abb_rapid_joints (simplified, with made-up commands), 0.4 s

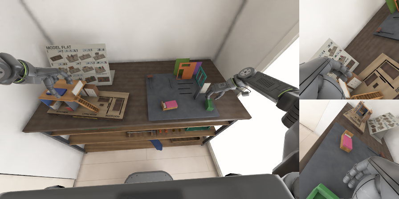R joints 71 59 -89 54 131 -69 -94, 532 -415 107, 0 0 -100, 27 96 0, 28, tips 13 19 105, 20 60 105, 6 59 105, -8 33 56, -18 33 50. L joints 113 86 -99 129 79 -69 35, 442 311 329, 0 0 -100, -99 17 0, 60, tips 13 -3 105, 20 -75 105, 5 -75 105, -8 -33 56, -18 -33 50. Torso joints 756. Base. Camera 129 -5 639, 61 -3 -79, -6 -100 0
T_ROB_R: MoveAbsJ [70.7,58.8,-89.1,53.6,130.8,-69.5,-93.6], v10, fine, tool0;
T_ROB_R: g_MoveTo 27.8;
T_ROB_R: Set_thumb [12.6,19.0,104.5];
T_ROB_R: Set_index [19.9,59.6,105.4];
T_ROB_R: Set_middle [5.6,59.1,105.2];
T_ROB_R: Set_ring [-8.4,33.5,55.7];
T_ROB_R: Set_little [-18.2,32.6,49.6];
T_ROB_L: MoveAbsJ [113.0,86.2,-99.0,128.6,79.0,-69.1,35.5], v10, fine, tool0;
T_ROB_L: g_MoveTo 59.9;
T_ROB_L: Set_thumb [12.5,-3.0,104.7];
T_ROB_L: Set_index [19.8,-75.5,105.3];
T_ROB_L: Set_middle [5.1,-75.4,105.5];
T_ROB_L: Set_ring [-8.1,-33.4,55.6];
T_ROB_L: Set_little [-17.8,-32.7,49.8];
Set_torso [756.2];
Set_base [0.0,0.0,0.0];

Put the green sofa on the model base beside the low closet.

T_ROB_R: MoveAbsJ [68.9,57.5,-88.6,51.8,131.0,-68.7,-95.2], v40, fine, tool0;
T_ROB_R: g_MoveTo 16.7;
T_ROB_R: Set_thumb [12.7,22.5,104.3];
T_ROB_R: Set_index [19.9,55.7,105.3];
T_ROB_R: Set_middle [5.6,56.2,105.1];
T_ROB_R: Set_ring [-8.4,33.5,54.7];
T_ROB_R: Set_little [-17.2,32.6,49.6];
T_ROB_L: g_MoveTo 60.0;
T_ROB_L: Set_thumb [12.7,-3.4,104.7];
T_ROB_L: Set_index [20.0,-75.1,105.2];
T_ROB_L: Set_middle [5.1,-74.8,105.8];
T_ROB_L: Set_ring [-8.2,-33.4,56.1];
T_ROB_L: Set_little [-17.6,-32.4,50.4];
Set_base [0.0,0.1,0.0];
